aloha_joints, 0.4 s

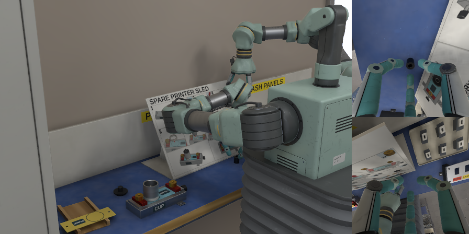R joints 119 32 -110 89 -99 105 -27, 527 -184 220, 0 0 -100, -70 -72 0, 35, tips 0 -25 146, 22 12 147, -22 13 147. L joints 78 4 -82 99 -144 123 97, 418 -64 40, 0 0 -100, 69 72 0, 36, tips 0 27 146, 22 -13 145, -22 -13 145. Torso joints 347. Base. Camera -637 947 672, 78 -54 -32, -57 -82 -1
[1.363, 0.072, -1.425, 1.731, -2.507, 2.148, 1.693, 0.25, 0.000, 0.027, 0.146, 0.022, -0.013, 0.145, -0.022, -0.013, 0.145, 2.083, 0.558, -1.922, 1.559, -1.722, 1.831, -0.464, 0.24, 0.000, -0.025, 0.146, 0.022, 0.012, 0.147, -0.022, 0.013, 0.147, 0.347, 0.000, 0.000, 0.000]

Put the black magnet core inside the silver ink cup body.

[1.341, 0.074, -1.438, 1.726, -2.520, 2.128, 1.696, 0.12, 0.000, 0.023, 0.146, 0.018, -0.011, 0.145, -0.018, -0.011, 0.145, 2.083, 0.558, -1.922, 1.559, -1.722, 1.831, -0.464, 0.24, 0.000, -0.025, 0.146, 0.022, 0.013, 0.147, -0.021, 0.013, 0.146, 0.347, 0.000, 0.000, 0.000]
